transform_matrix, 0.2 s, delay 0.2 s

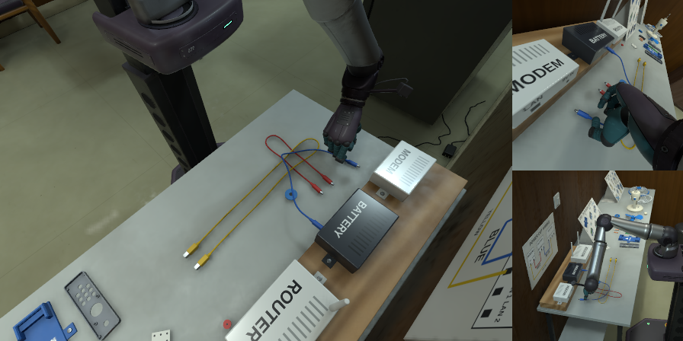R 522 106 32, 19 1 -98, 7 -100 0, 10, tips 17 30 107, 18 65 107, 6 44 74, -10 40 66, -22 39 59. Base. Camera 621 -338 621, -38 37 -85, 77 63 -7
matrix: 0.979 0.068 0.191 0.522 0.067 -0.998 0.011 0.106 0.192 0.002 -0.981 0.032; gripper: 0.010; thumb: 0.017 0.030 0.107; index: 0.018 0.065 0.107; middle: 0.006 0.044 0.074; ring: -0.010 0.040 0.066; little: -0.022 0.039 0.059
base: 0.000 0.000 0.000

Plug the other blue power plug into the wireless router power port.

matrix: 0.979 0.071 0.192 0.521 0.069 -0.997 0.015 0.110 0.192 -0.001 -0.981 0.024; thumb: 0.017 0.029 0.106; index: 0.017 0.064 0.107; little: -0.021 0.039 0.059
